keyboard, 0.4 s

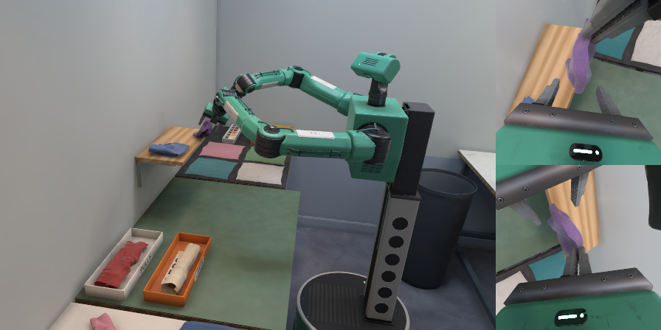R -136 531 1859, -71 71 5, -70 -71 13, 5. L -155 573 1776, -40 76 51, 90 42 7, 72. Base. Camera 1754, 2 39 92, 100 -5 0

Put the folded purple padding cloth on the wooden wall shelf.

L> a6 f13 w9
